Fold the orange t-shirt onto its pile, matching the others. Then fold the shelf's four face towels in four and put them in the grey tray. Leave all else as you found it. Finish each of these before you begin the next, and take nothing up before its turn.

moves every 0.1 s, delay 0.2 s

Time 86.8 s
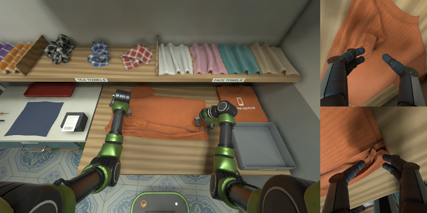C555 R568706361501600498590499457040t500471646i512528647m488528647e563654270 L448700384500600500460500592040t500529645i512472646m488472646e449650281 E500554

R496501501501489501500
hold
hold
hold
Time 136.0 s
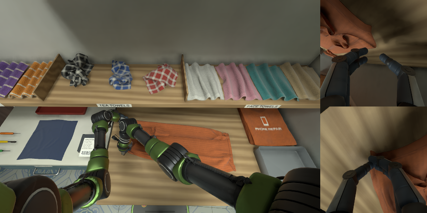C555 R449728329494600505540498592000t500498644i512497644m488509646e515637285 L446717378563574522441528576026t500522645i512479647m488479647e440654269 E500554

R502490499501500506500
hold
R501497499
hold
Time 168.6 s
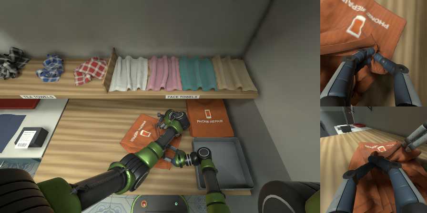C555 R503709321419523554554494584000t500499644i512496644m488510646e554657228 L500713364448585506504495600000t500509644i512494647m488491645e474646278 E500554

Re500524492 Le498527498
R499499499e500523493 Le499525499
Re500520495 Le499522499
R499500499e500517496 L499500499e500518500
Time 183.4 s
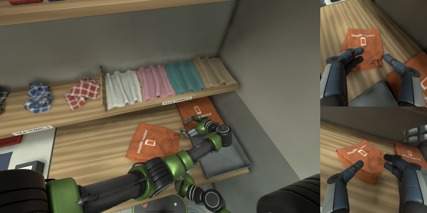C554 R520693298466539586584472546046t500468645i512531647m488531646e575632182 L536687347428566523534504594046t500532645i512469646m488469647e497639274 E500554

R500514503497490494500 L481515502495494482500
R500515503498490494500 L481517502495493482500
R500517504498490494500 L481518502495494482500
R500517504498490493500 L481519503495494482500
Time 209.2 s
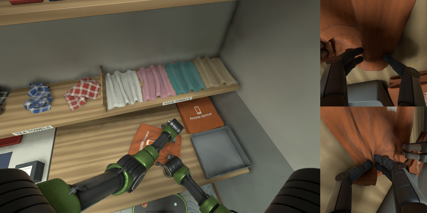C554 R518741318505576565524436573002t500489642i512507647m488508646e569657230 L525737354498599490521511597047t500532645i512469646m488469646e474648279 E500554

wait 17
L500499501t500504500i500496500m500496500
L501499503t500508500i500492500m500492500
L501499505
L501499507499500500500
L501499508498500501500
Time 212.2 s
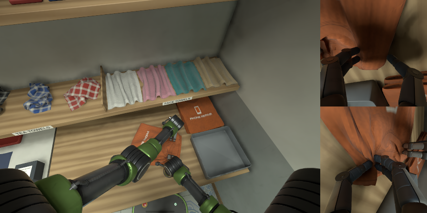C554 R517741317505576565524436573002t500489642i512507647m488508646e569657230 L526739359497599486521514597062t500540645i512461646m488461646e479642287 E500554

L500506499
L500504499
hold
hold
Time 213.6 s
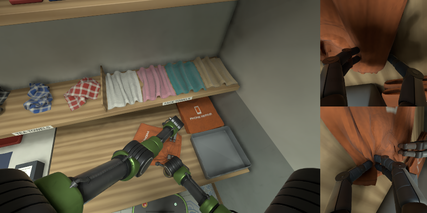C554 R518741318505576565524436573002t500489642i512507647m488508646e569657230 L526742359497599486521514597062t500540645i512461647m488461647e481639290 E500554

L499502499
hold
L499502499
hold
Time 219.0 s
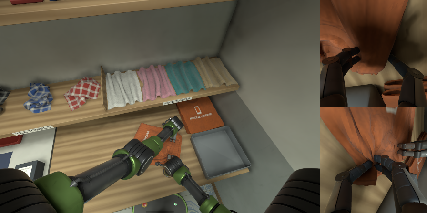C555 R516741312505576565524436573002t500489642i512507647m488508646e568657226 L525742354497599487521514597062t500540646i512461647m488461647e480638285 E500554

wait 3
Lt500503500i500502499
L498503496t500496500i500505500m500505500
L498503494500500499500t500495500
L497502492i500505500m500505500
L497502491501500500500t500495500i500505500m500505500
L497501491500500500500t500495500i500505500m500505500
L497501492t500495500i500505500m500505500
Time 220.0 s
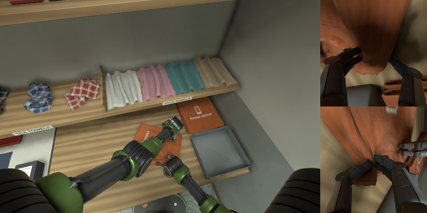C554 R518741318505576565524436573002t500489642i512507647m488508646e569657230 L526743359498599487521513597055t500537646i512465647m488465647e480641288 E500554

L498501493t500495500i500505500m500505500
L498502493498500500500t500495500i500505500m500505500
L498502493t500495500i500505500m500505500
L497502493497500501500t500494500i500505500m500505500
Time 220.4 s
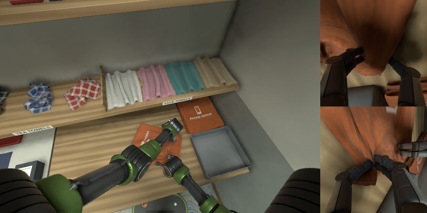C555 R516741312505576565524436573002t500489642i512507647m488508646e568657225 L524742351498599488521513597045t500533646i512471647m488471647e477643280 E500554

L497502492497500501500t500494500i500505500m500505500
L497502492496500501500t500494500i500505500m500505500
L498502493496500501500t500494500i500505500m500505500
L498503493495500501500t500494500i500505500m500505500
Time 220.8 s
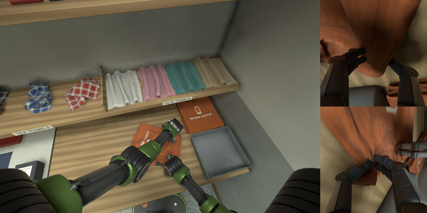C555 R516741312505576565524436573002t500489642i512507647m488508646e568657225 L524743350497599485521515597034t500527646i512476647m488477647e477643280 E500554

L497502493494500501500t500494500i500505500m500505500
L497502492493499502500t500494500i500506500m500505500
L497502492492499502500t500494500i500506500m500505500
L497502492492500502500t500494500i500506500m500505500
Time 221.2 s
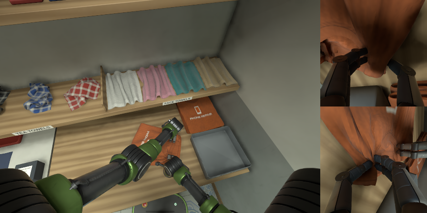C555 R516741312505576565524436573002t500489642i512507647m488508646e568657225 L524742349496598481521520596024t500522646i512481647m488481647e478641282 E500554

L497502493493500502500t500494500i500506500m500506500
L497502492494500501500t500494500i500507500m500506500
Lt500499499i500507499m500506499
L498502494497500501500t500499499i500508499m500507499
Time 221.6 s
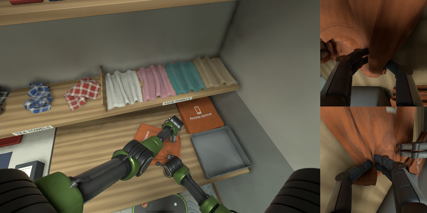C554 R518741318505576565524436573002t500489642i512507647m488508646e569657231 L525742353494596474521527594015t500518646i512485648m488486647e482638291 E500554

L498502495i500508499m500507499
Li500508499m500507499
Lt500499500i500502499m500507499
Lt500498499i500504498m500503499
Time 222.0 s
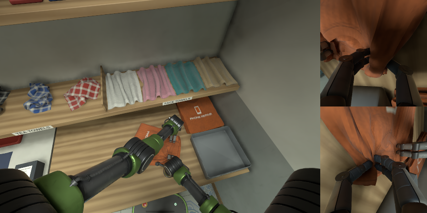C555 R516741312505576565524436573002t500489642i512507647m488508646e568657225 L523742346494595471520530593013t500519646i512490648m488489648e481637287 E500554

L498502497t500484493i500515493m500513494
Lt500472486i500525488m500522488
Lt500465480i500529484m500528484
hold
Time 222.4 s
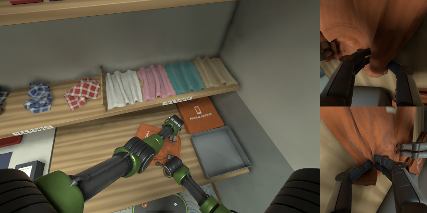C555 R516741312505576565524436573002t500489642i512507647m488508646e568657225 L523742346493595471520530593009t500518645i512492647m488492647e481637287 E500554

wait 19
R499498499 L499499498501500499500
R499495499 L498496498
R498492499 L497493498502500498500
R498489500501500501500 L497489498503500497500
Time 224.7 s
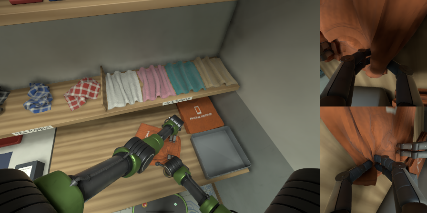C554 R517741317505576565524436573002t500489642i512507647m488508646e569657230 L524742352494595471520530593007t500516644i512493646m488493646e481639291 E500554

R497485500 L497484498504500496500
R497482500 L496480498505500495500
R496480500501500501500 L495478498506500495500
R496480500 L495477499506500495500
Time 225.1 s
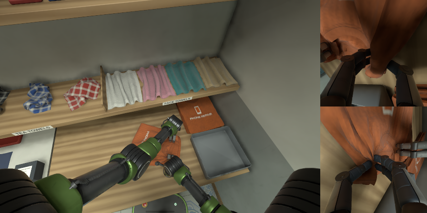C554 R517737317504576565524436573002t500489642i512507647m488508646e570657229 L524739351497596474521526594006t500516644i512493646m488493646e476645284 E500554

R497482499501500501500 L496479499505500495500
R497484500 L497482500504500496500
R498487500 L497486499503500497500
R498490500501501500500 L498489499503500498500
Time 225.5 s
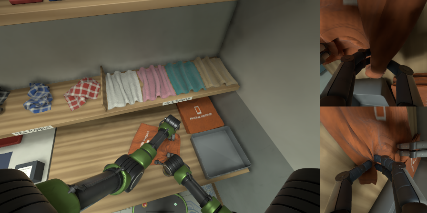C555 R515731312503575566525436572002t500489642i512507647m488508646e570656223 L521732346502598480522519596006t500516644i512493646m488493646e469649271 E500554

hold
R499497499501500500500 L499496499501500499500
hold
hold
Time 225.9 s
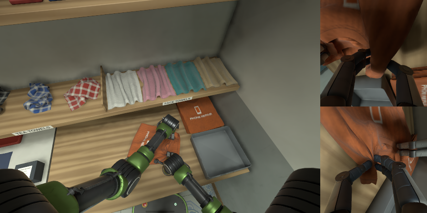C555 R514728312503575566526435572002t500489642i512507647m488508646e570656223 L521729346504598483523516596006t500516644i512493646m488493646e467651269 E500554

hold
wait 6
R498497498 L498497499
R497494498 L497493498501500500500
R494489497501499501500 L495489497
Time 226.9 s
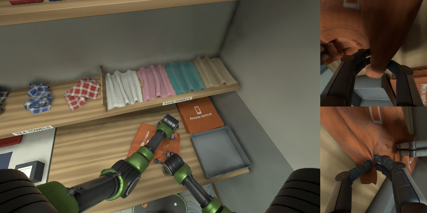C555 R514728312503574567525435571002t500489642i512507647m488508646e570656223 L521728346505598483523516596006t500516644i512493646m488493646e467651269 E500554

R492485496502498501500 L493485495502500500500
R490480495502497501500 L490480495503500499500
R489477494502497501500 L488476494503499499500
R488474494503497501500 L488473494503499499500
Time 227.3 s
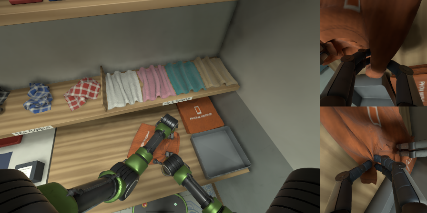C554 R513724317501574568525434571002t500489642i512507647m488508646e573656227 L520725350505599484523514596006t500516644i512493646m488493646e466652271 E500554

R488474493503497501500 L488472493503499500500
R489473494503497501500 L488471494503499500500
R490473494504496501500 L488471494504499500500
R491472494504496501500 L488471494504498500500
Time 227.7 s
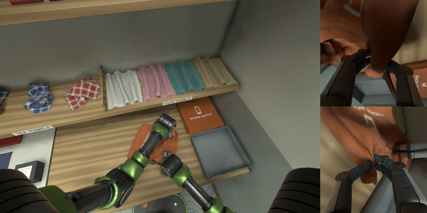C555 R508716310498571570523432570002t500489642i512507647m488508646e574655222 L515716344506599488522511597006t500516644i512493646m488493646e461654261 E500554

R491472494505496501500 L488471494504497500500
R492472494505497501500 L488471494503496501500
R492472494505497501500 L489472494503496501500
R493475494505497500500 L491474495503497500500
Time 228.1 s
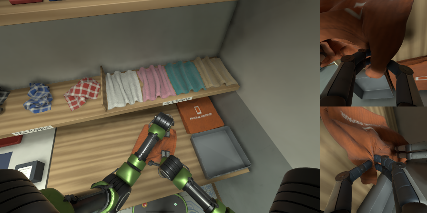C555 R506707308494568573521429568002t500489642i512507647m488508646e576655221 L511707342506600492519507598006t500516644i512493646m488493646e458656256 E500554

R494477495504497500500 L492478495503497500500
R496482496503498500500 L493482496
R497486497502498500500 L495486497502498501500
R498491497502499500500 L497491498
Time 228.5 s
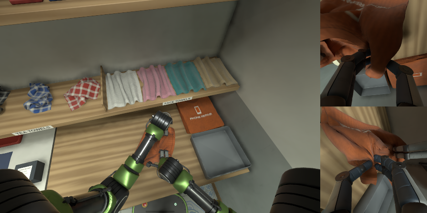C555 R504700307492565576519427565002t500489642i512507647m488508646e578654222 L509700341506600495516504599006t500516644i512493646m488493646e457656254 E500554

hold
hold
hold
hold
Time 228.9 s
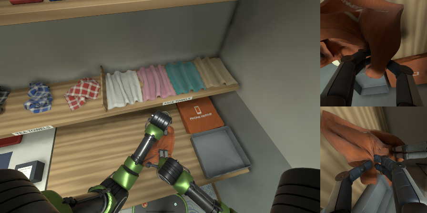C555 R503697307491564577519425564002t500489642i512507647m488508646e579654222 L508698341505600496514503599006t500516644i512493646m488493646e457657254 E500554

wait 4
R501496499501499499500 L499495499501499500500
R502492499503499498500 L499491499501498500500
R504486498506498496500 L499485498501496500500
R505481497508498495500 L500480498502494501500
R507475497511497493500 L500474498502492501500
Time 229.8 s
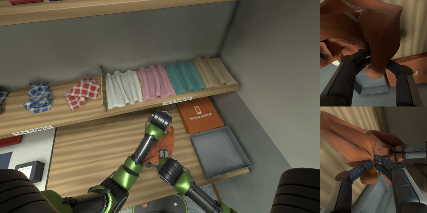C555 R504695307492562578517423562002t500489642i512507647m488508646e580654221 L508695341505600497513502599006t500516644i512493646m488493646e457657254 E500554

R509471497513497491500 L500470499503491502500
R510470498514497490500 L499468499503491502500
R510471499514497490500 L499468500503490502500
R510473499515497490500 L499470500503490502500
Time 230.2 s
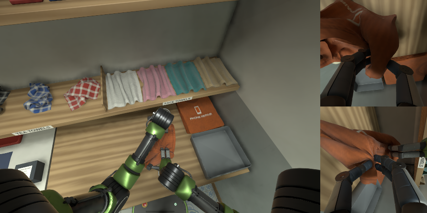C555 R507687306494552585508415552001t500489642i512507647m488508646e584653222 L508687341504600500504500600006t500516644i512493646m488494646e458656255 E500554

R510475500515496489500 L499473499503489502500
R510477501513496488500 L498476498504488501500
R511479502510496486500t500526485 L497478498506486500500
R511481502508496485500 L495480498507485498500
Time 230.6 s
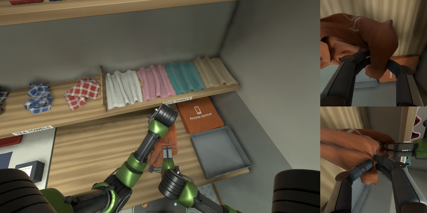C555 R510679307495539592496408538001t500489641i512507647m488508647e588652223 L507678341502600504492496600005t500516644i512494646m488494646e460656257 E500554

R510482503507496485500 L494481498508484498500
R510483504507496484500 L492483499508484497500
R510484505507496484500 L491484499508484497500
R511485505507496484500 L491485498508484497500
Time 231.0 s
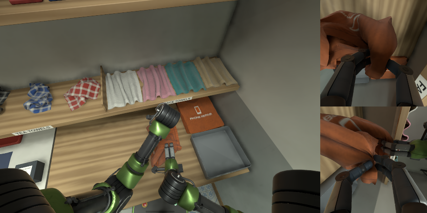C554 R515673314497531595479407530001t500490641i512507647m488508647e590652229 L507672346503599512476489596005t500516644i512494646m488494646e462656261 E500554

R511486506507496484500 L491485498508484497500
R511487506507496484500 L492486498508484498500
R511488506507496484500 L492487498508483498500
R512489506507496484500 L493488498508483498500
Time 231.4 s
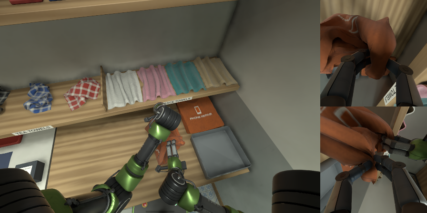C555 R517668310497525597462410522001t500490641i512507647m488508647e589652224 L503668341503598521459482589005t500516644i512494646m488494646e460656254 E500554

R512490507506496484500 L495489498508484497500
R512490507505497485500 L497489498508485495500
R511490508503497486500 L498490498508486492500
R511490508502497486500 L498490498508487490500
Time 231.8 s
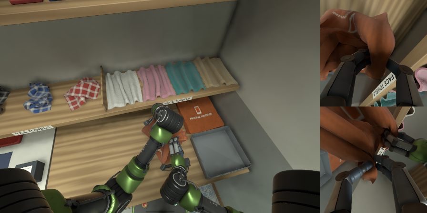C555 R521665313496519598446417514000t500490641i512507647m488508647e590651222 L502664341502595530443476579005t500516644i512494646m488494646e460656253 E500554

R510491509501497487500 L499491498508488488500
R510491509501497487500 L499491498508489488500
R510491510501497487500 L500492498508489488500
R511491511501497487500 L500492498508490488500
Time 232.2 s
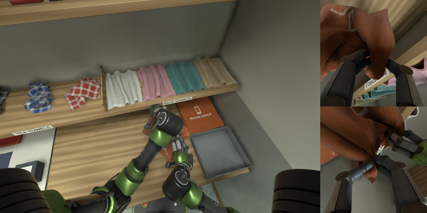C554 R526662322496518598434426510000t500490641i512507647m488508647e590651225 L503661346509592539430477568005t500515644i512494646m488494646e460657257 E500554

R511492512501498487500 L501492498508490487500
R510492512500498488500 L501493498508489487500
R510493512500498488500 L502493498508489487500
R511493512500497488500 L502493498508489488500
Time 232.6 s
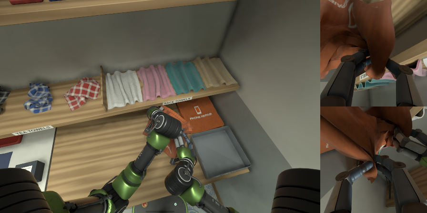C555 R528659320495518598424436508000t500490641i512507647m488508647e587651218 L502659341516586548420482558005t500515644i512494646m488494646e457657249 E500554

R511493512500497487500 L502494498508489488500
R512493512501497487500 L503495498508489488500
R512494512501497487500 L503495497508489487500
R513495512501497487500 L503495498508489487500
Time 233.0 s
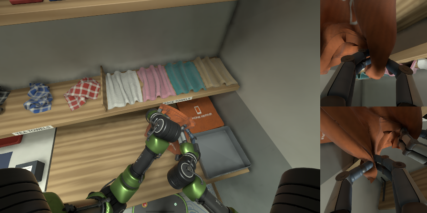C555 R532657325494519598416447505000t500490641i512507647m488508647e584651215 L503657341521579558412489546005t500515644i512494646m488494646e455658247 E500554

R514496512500497487500 L503496498508489487500
R515496511500497487500 L504497498506490486500
R516497511499497487500 L505497498504491485500
R517497511499497487500 L508497498502492484500
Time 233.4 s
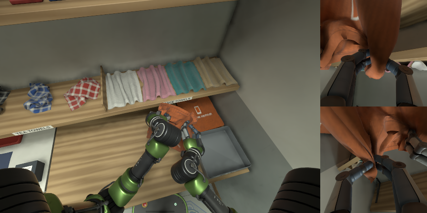C555 R536656329493519598409459502000t500490641i512507647m488508647e582651212 L505656341524570567406499535004t500515644i512494646m488494646e453658245 E500554

R518497511498497486500 L510498498501493484500
R519497511498497486500 L512498497501494483500
R520496511498497486500 L515498496500494483500
R522496511498496486500 L517498496500494483500
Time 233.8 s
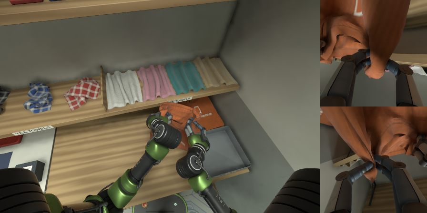C555 R542656333493522597404473499000t500491641i512507647m488508647e578651209 L508655341530564571405515528004t500515644i512494646m488494646e453658244 E500554

R523497511498496486500 L520497495500494483500
R524498511498496486500 L522498495500494482500
R524498511499497486500 L524498494500494482500
R525498511499497486500 L526499494500494482500
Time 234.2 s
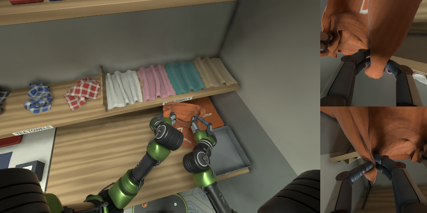C555 R549655337492525596401488495000t500491641i512507647m488508647e573651206 L514654340537557573408532522004t500515644i512494646m488494646e454658245 E500554

R526497511498497486500 L528499493499494482500
R527498511498497486500 L529499493499494483500
R527498511498497486500 L530499493500494483500
R525498510498497487500 L528499494500495484500
